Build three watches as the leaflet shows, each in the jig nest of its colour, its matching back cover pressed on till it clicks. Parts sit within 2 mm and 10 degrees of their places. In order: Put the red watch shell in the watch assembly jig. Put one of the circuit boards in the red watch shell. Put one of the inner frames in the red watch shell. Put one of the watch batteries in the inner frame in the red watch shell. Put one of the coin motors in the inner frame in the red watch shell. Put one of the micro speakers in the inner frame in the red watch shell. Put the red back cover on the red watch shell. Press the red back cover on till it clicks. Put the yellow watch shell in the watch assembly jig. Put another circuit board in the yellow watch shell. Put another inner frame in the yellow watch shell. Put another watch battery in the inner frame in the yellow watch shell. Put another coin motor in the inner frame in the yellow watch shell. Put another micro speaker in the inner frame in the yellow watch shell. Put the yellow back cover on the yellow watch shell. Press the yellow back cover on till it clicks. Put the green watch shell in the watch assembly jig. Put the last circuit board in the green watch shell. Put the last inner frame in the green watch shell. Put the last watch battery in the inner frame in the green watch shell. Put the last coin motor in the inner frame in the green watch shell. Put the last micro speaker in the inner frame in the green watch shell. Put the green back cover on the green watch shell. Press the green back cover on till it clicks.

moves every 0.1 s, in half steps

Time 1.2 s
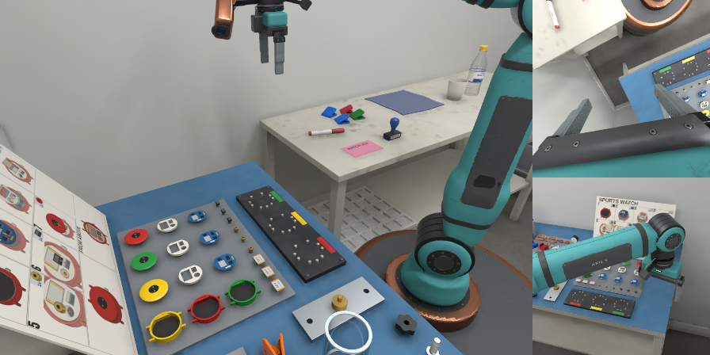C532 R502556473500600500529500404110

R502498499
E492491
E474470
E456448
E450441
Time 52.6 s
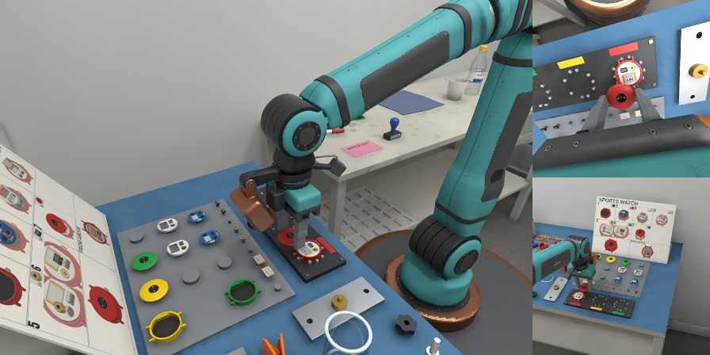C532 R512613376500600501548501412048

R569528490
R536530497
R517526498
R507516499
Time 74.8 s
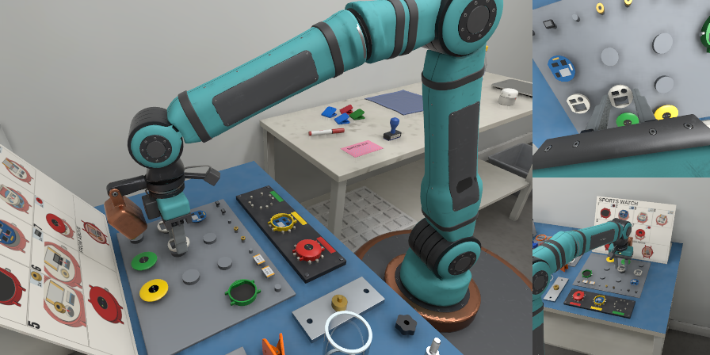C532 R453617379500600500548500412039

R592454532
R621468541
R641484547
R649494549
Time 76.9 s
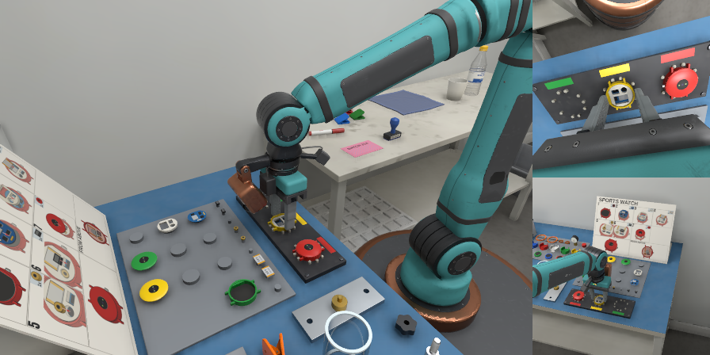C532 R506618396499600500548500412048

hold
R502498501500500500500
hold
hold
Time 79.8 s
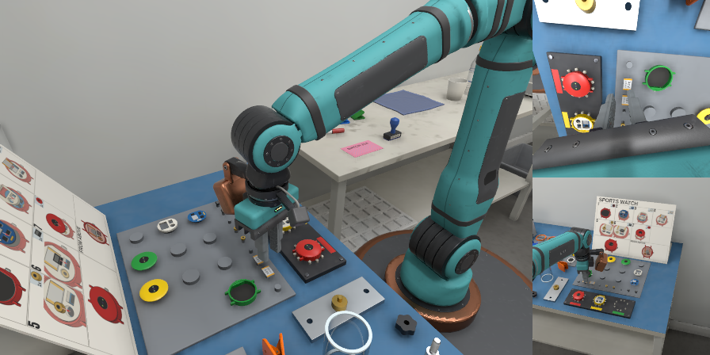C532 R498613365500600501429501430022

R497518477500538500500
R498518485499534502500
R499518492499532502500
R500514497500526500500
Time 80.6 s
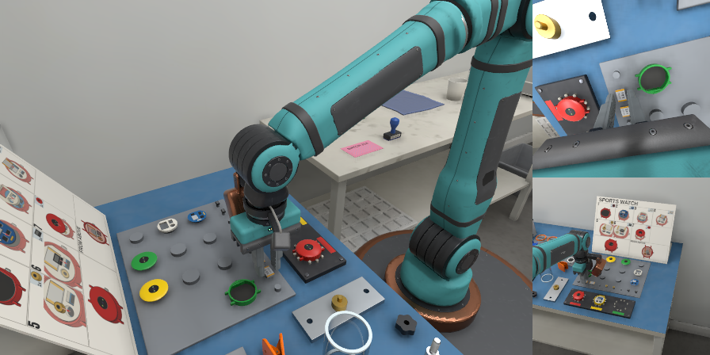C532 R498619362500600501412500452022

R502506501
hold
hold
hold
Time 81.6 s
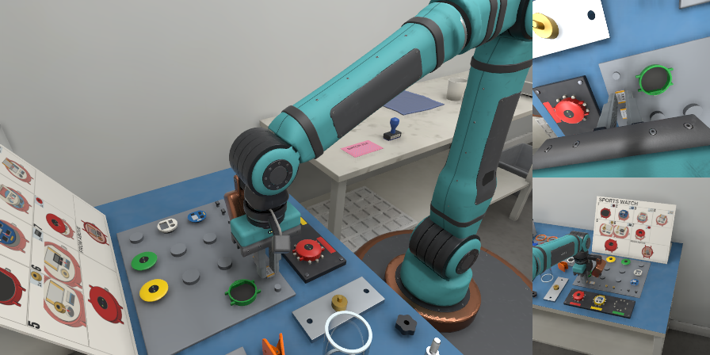C532 R498620362500600501412501452015

R504462518
R508452539
R514458569
R519468599
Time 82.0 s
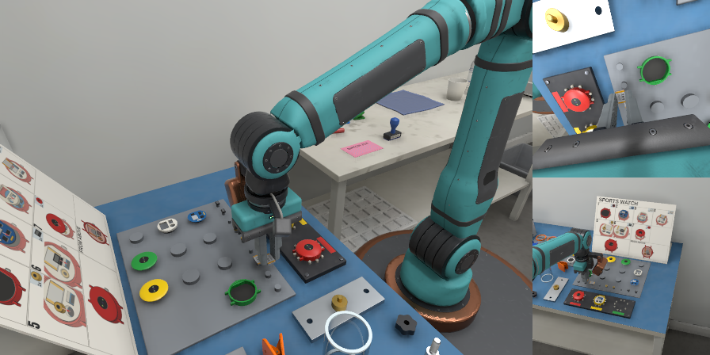C532 R499614366500600501412500452015

R523484620
R526492628
R526502624
R522508610
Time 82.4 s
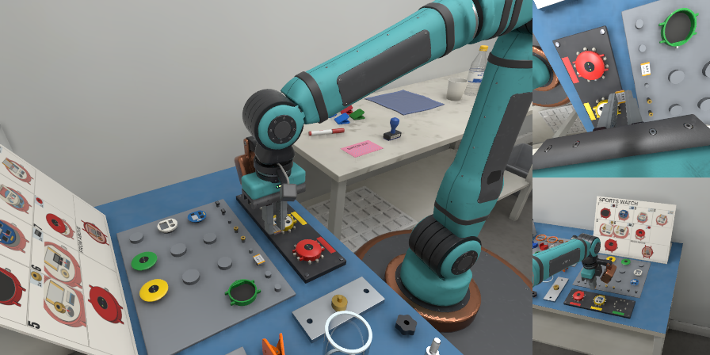C532 R502612385500600500412500452015

R517518582
R511524554
R507526529
R504522514
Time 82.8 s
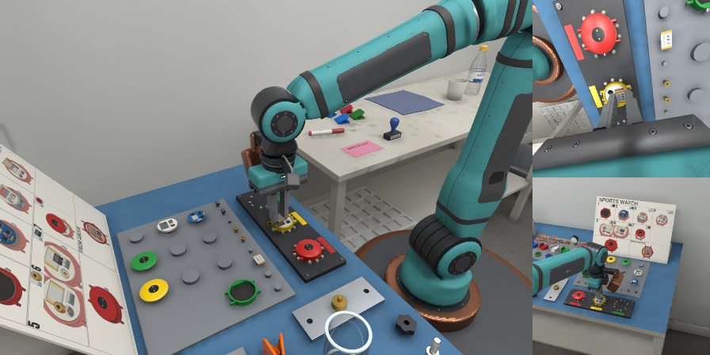C532 R504616395500600500412500452015

R503516506
R504510502
hold
hold
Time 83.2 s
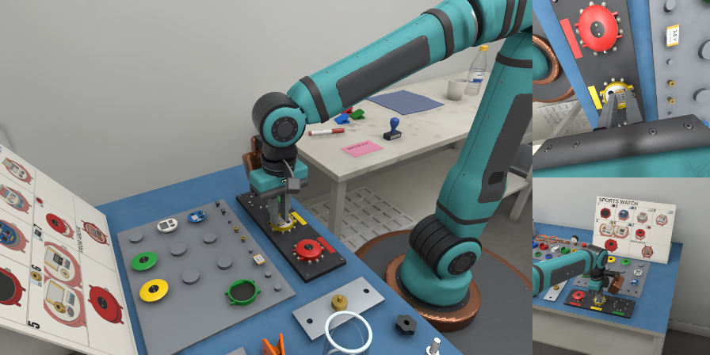C532 R504618396500600501412501452015

hold
R500498500499502502500
R500498500496502503500
hold
hold
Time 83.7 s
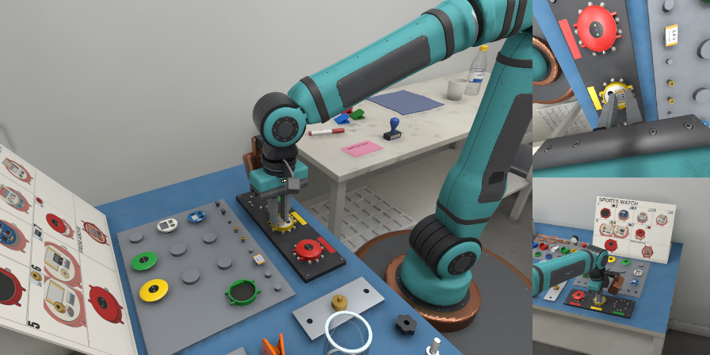C532 R504618396499600500412499453015

hold
hold
R503498499503500499500
hold
hold
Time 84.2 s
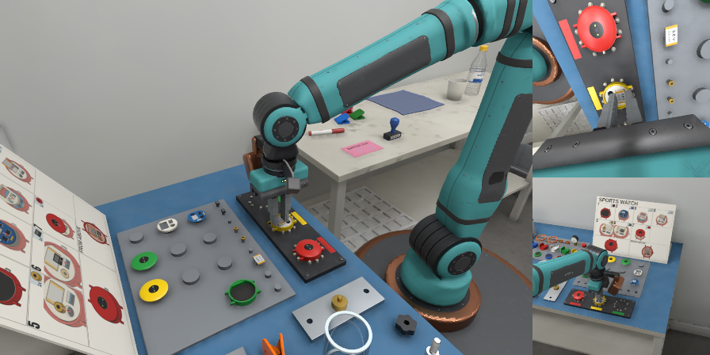C532 R504618396499600500412499453015

R502498501503498499500
hold
hold
R500498500500500500500
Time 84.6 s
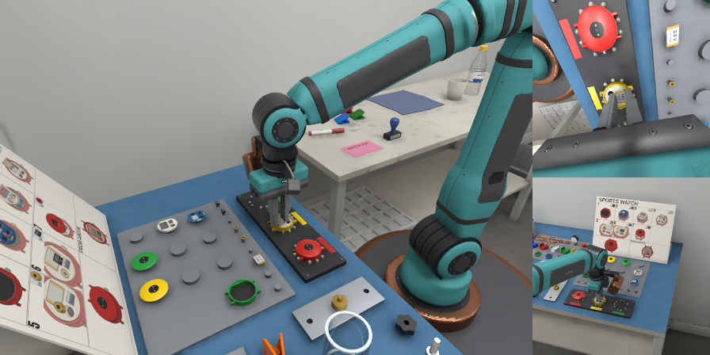C532 R504618396500600501412501452015

hold
R500498500500500500508
R502498501
hold
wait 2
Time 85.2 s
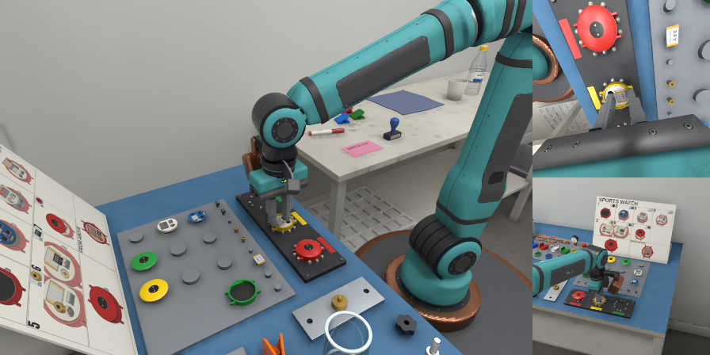C532 R504618396500600501412501452023

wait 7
R499500502
hold
hold
R502498501
hold
hold
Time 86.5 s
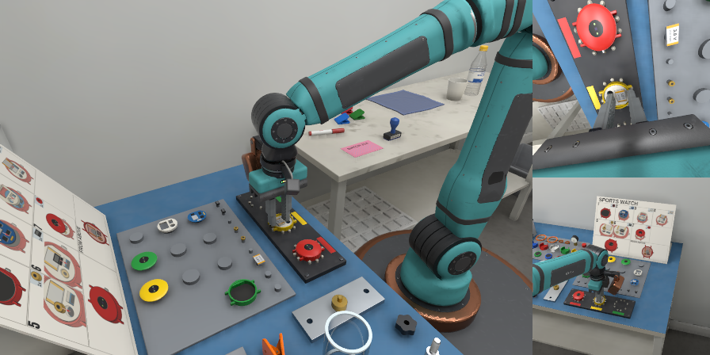C532 R504618396500600501412501452023

R502498501500500500490
hold
R500498500
hold
R500498500500500500497
hold
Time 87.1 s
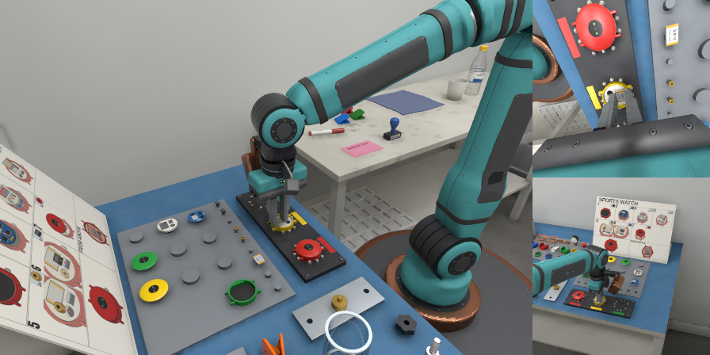C532 R504618396500600501412501452015

hold
hold
R502498501
R501498503
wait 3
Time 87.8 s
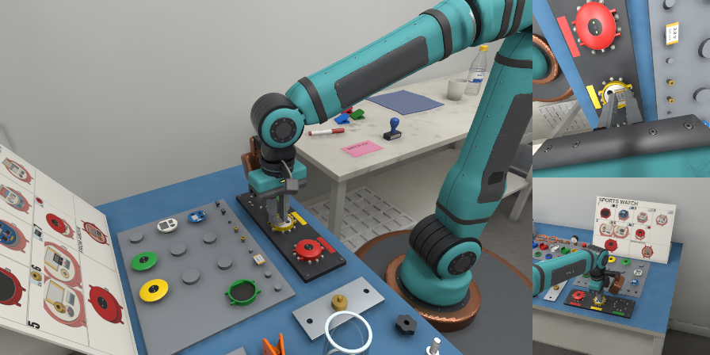C532 R504618396500600501412501452015

hold
R502498501499500502508
hold
hold
hold
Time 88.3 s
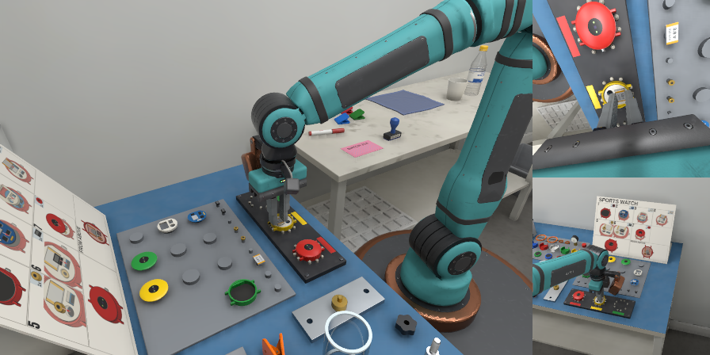C532 R504618396500600501412500452015

hold
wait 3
R501498498500494500500
R501496498500486500497
R500494500500476500500
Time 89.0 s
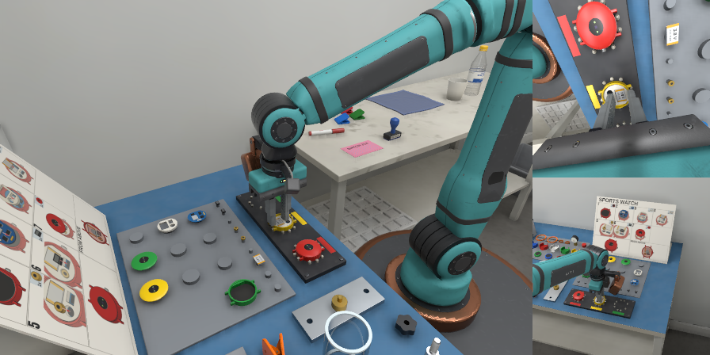C532 R504618396500600501413500450020

R502490501500470500500
R502488501500466500500
R500486500500464500500
R495484496500462500500
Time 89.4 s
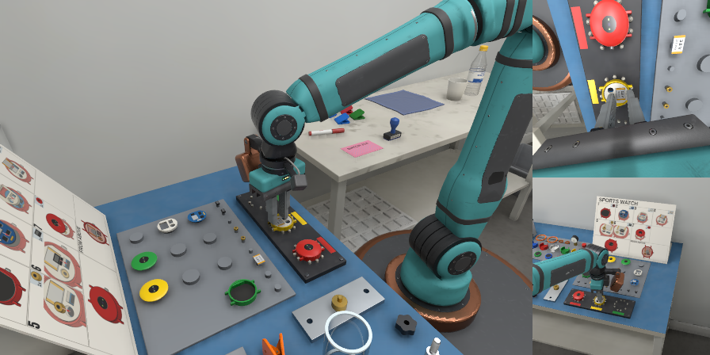C532 R504617396500600501423500436020

R492482494500458500500
R488484492500456500500
R485484490500454500500
R478488487500452500500
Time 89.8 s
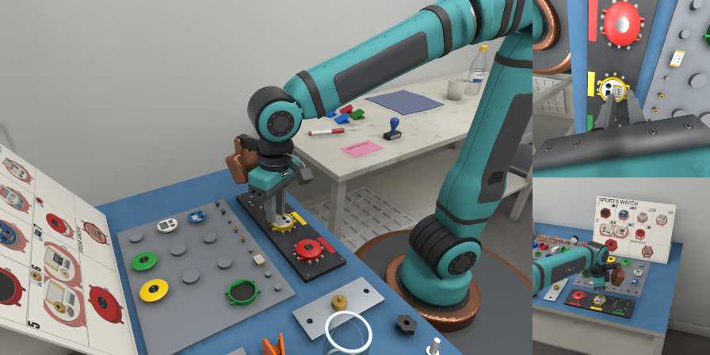C532 R502615395500600501440500420020

R476490485500452500500
R472492483500450500500
R470494483500450500500
R466494481500450500500
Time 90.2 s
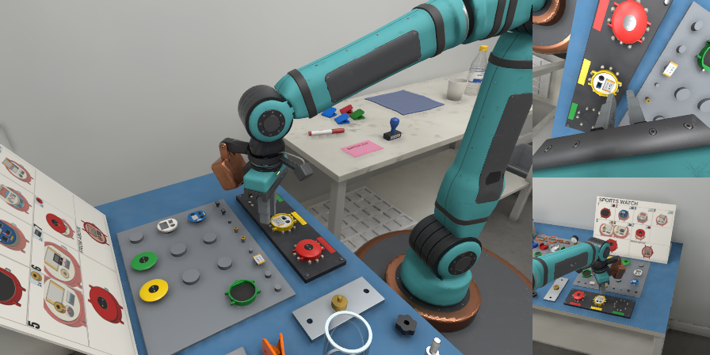C532 R497614393500600501463501407020

R466498479500450500500
R466498477500448500500
R466498480498448500500
R468502481498450500500
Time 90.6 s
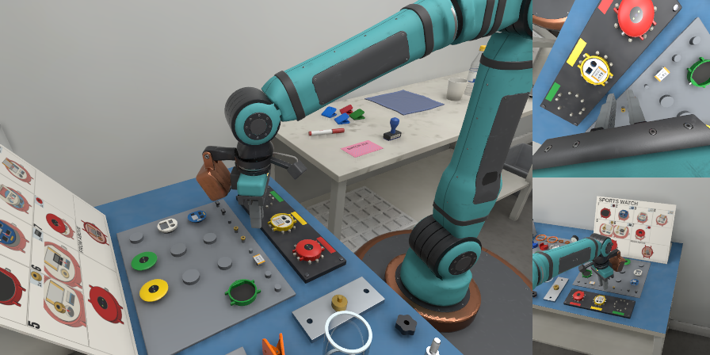C532 R492614389500600501490501400020

R470504483498452500500
R474504485500454500500
R477506485500456500500
R481508488500458500500
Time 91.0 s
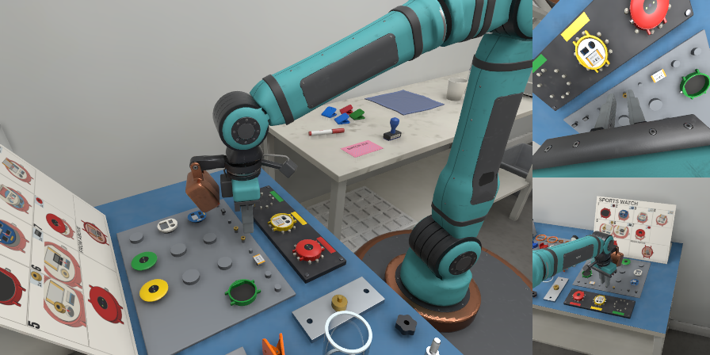C532 R487615387500600500516501401020

R485510492500460500500
R491512494500462500500
R495512496500464500500
R499512497500468500500
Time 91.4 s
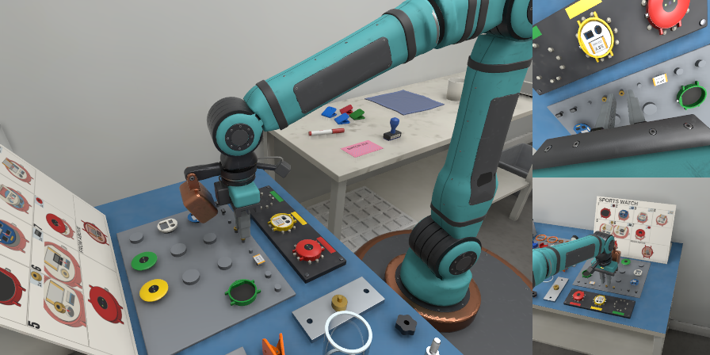C532 R485617385500600501536501407020

R500510500500474500500
R500512500500482500500
R502514501
R502514501
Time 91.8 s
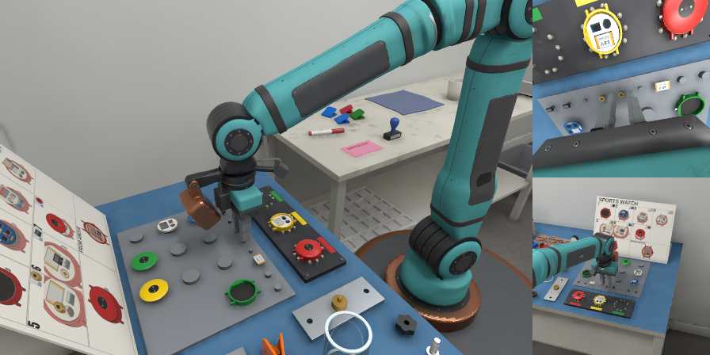C532 R485619385500600501547501412020

R502512501
hold
hold
hold
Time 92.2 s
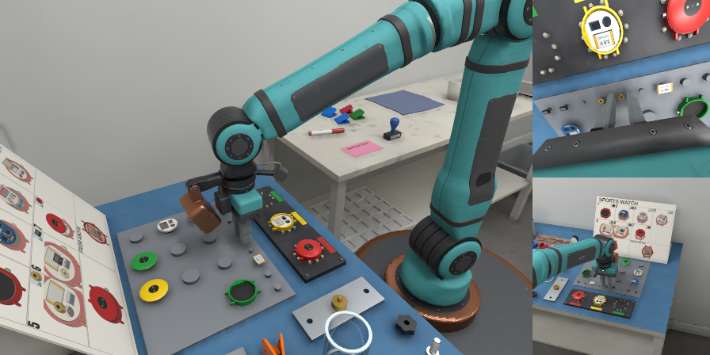C532 R485621385500600501548500412020

hold
R503498499499500502489
hold
R500498500
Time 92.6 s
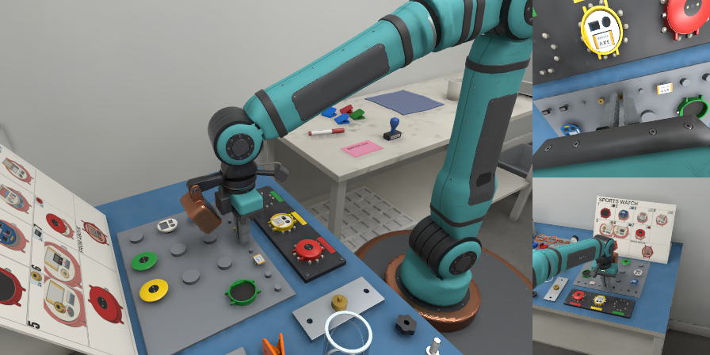C532 R485621385500600500548500412009

R500498500500500500497
hold
hold
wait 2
R502488501
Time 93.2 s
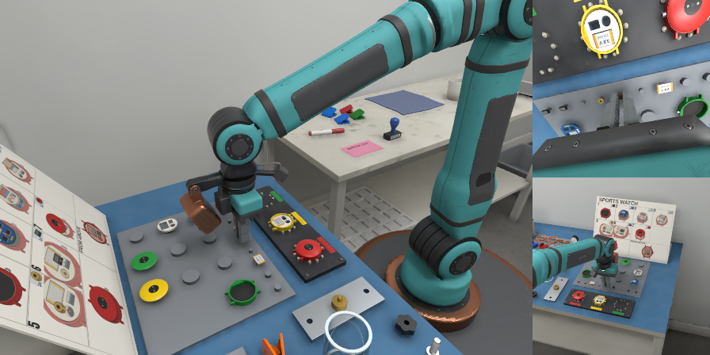C532 R485621385500600500548500412008

R505478503
R520462509
R540454519
R570460534
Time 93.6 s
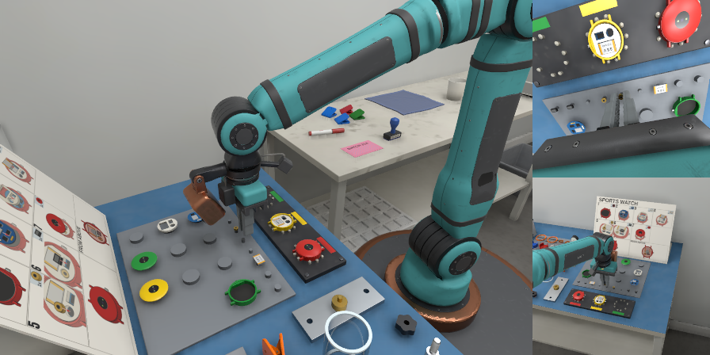C532 R488615387500600500548500412008

R594474544
R608488549
R604500547
R580510537
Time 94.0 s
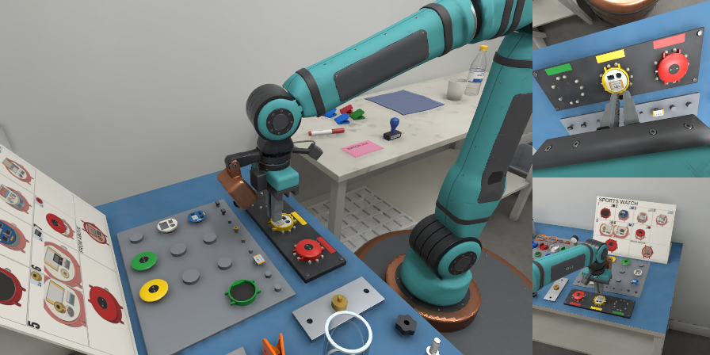C532 R503614394499600500548500412008

R555520525
R531522514
R515522506
R507514504
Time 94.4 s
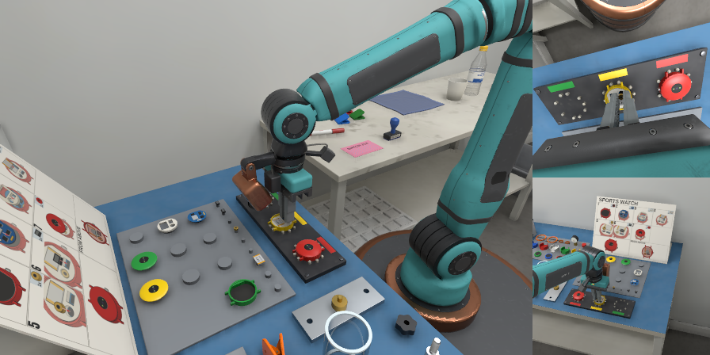C532 R508617396500600500548500412008

R504510502
R502504501
hold
hold
R502498501500500500512
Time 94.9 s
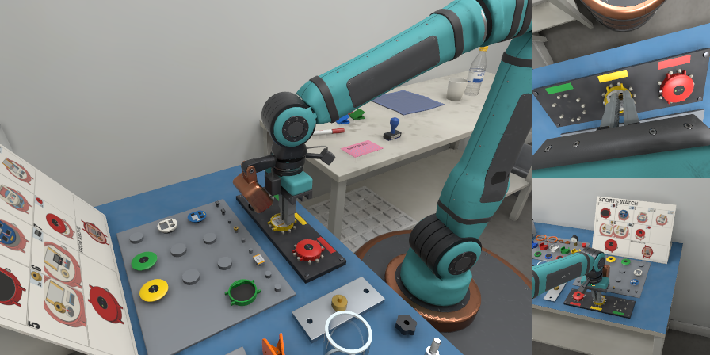C532 R508618396500600500548500412008

hold
hold
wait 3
R500488500
R495478502
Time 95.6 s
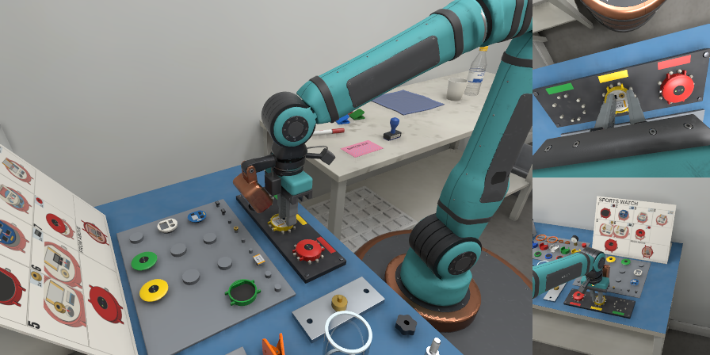C532 R509618397500600500548500412020

R476466507
R452462517
R418468529
R393480538
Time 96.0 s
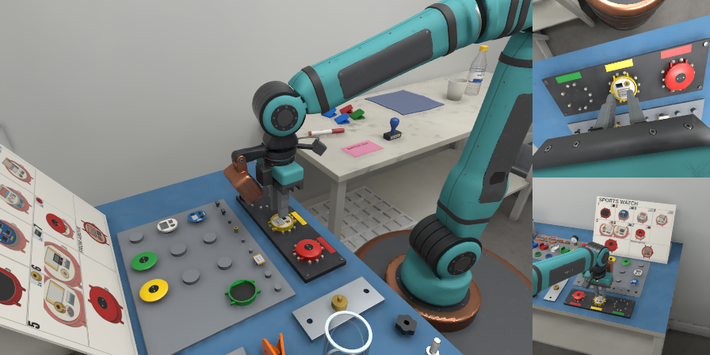C532 R503613398500600500548500412020

R376490544
R370498546
R376506544
R390516540
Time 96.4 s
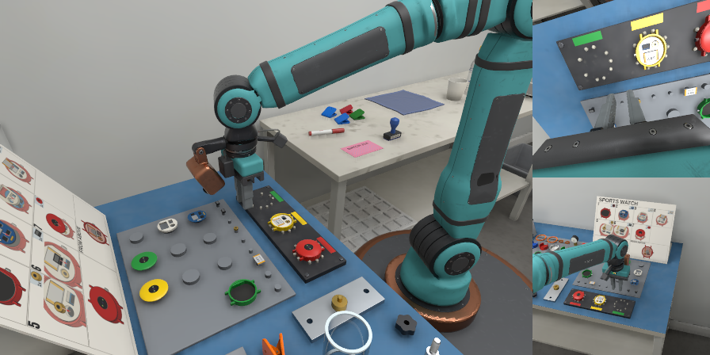C532 R483612405500600500548500412020

R420528530
R451536519
R477534508
R492528502
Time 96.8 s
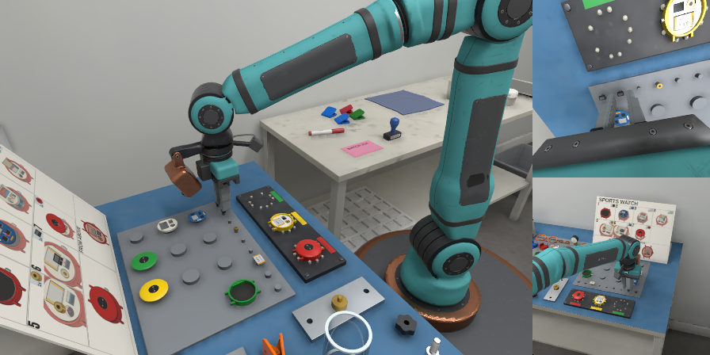C532 R472617409500600500548500412020

R500520500
R500514500
R503506499
hold
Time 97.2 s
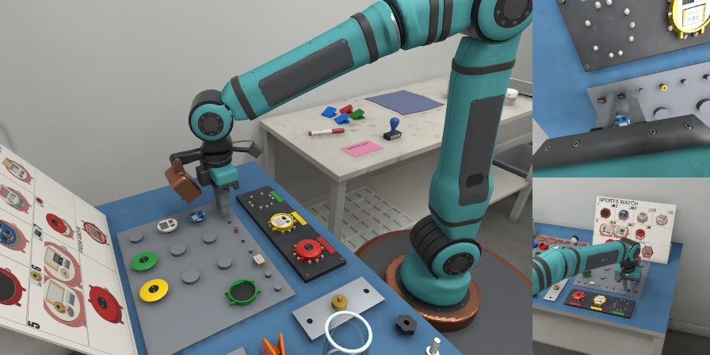C532 R472620409500600500548500412020

hold
hold
R502498501500500500489
hold
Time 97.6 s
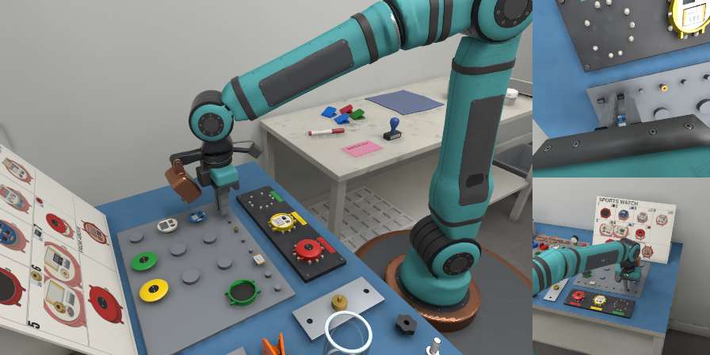C532 R472620409500600500548500412011

R500498500
hold
R501498498500500500497
R503498499500500500507
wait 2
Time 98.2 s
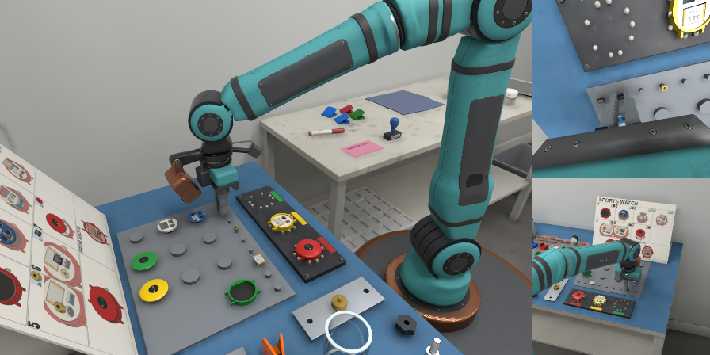C532 R472620409500600500548500412011

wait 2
R502488501
R504478500
R518460496
R540450490
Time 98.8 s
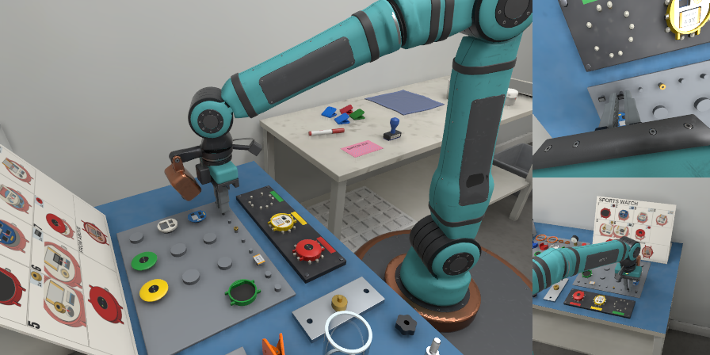C532 R472618409500600500548500412011

R572456480
R601468473
R623482467
R630492466
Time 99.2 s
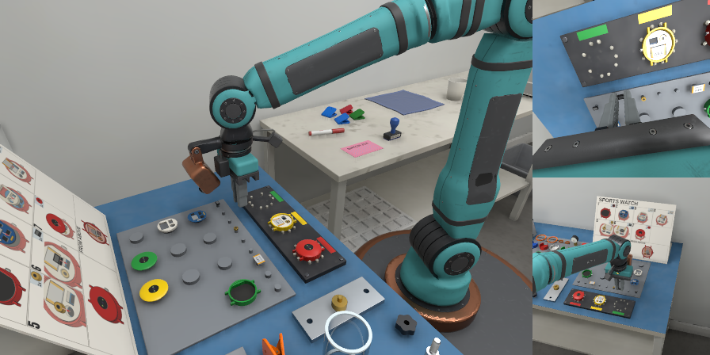C532 R485613405500600501548501412011

R626500466
R612508470
R585516478
R555524487
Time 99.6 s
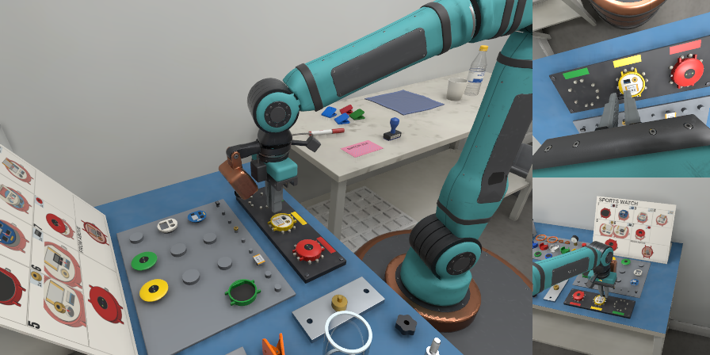C532 R503613401500600501548501412011

R529526493
R514524496
R505516498
R504510500
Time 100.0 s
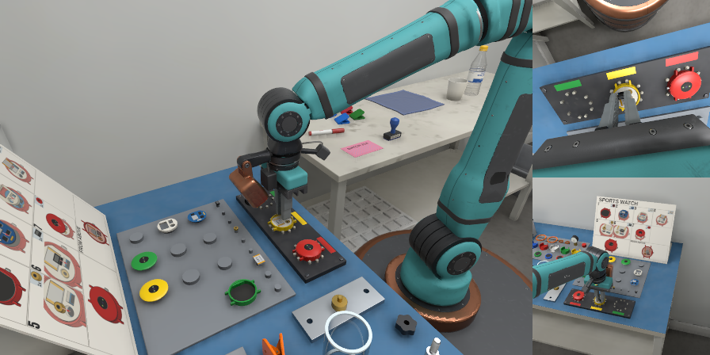C532 R507618399500600500548500412011

R502504501
hold
hold
R502498501498500499500
hold
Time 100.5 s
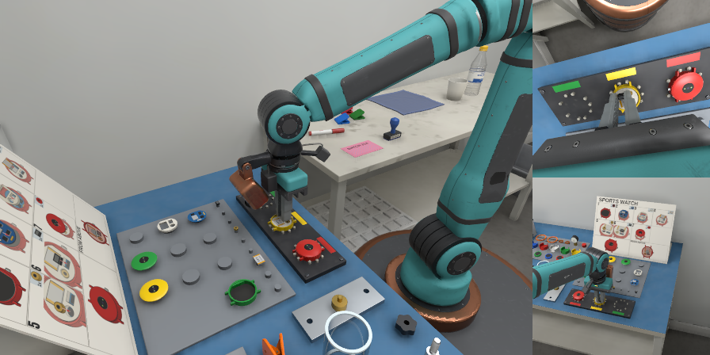C532 R507618400500600500548500412011

hold
R502498501498500499500
hold
hold
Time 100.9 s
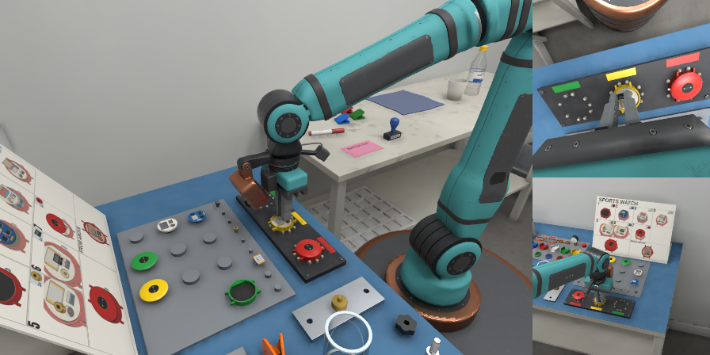C532 R507618400501600499548499412011

hold
R502498501500500500512
hold
hold
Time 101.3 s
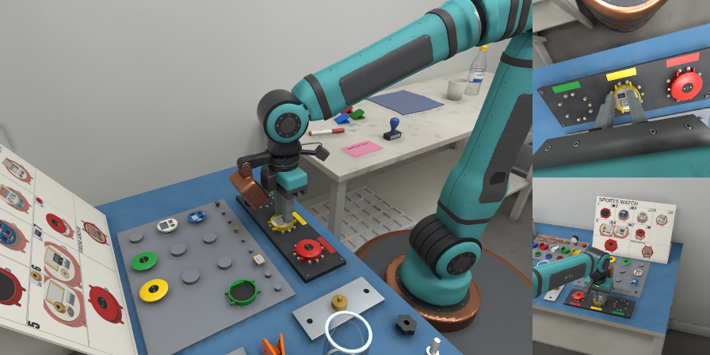C532 R507618400501600499548499412023

hold
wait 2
R499496493501500503489
R496494486
R495498484
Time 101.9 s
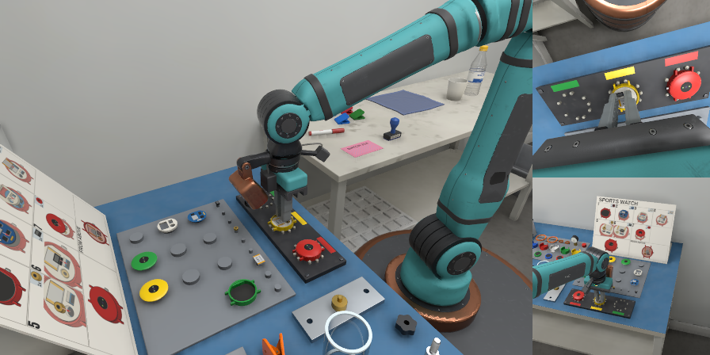C532 R506618399500600499548499412012

R494506485502500501500
hold
hold
hold
hold
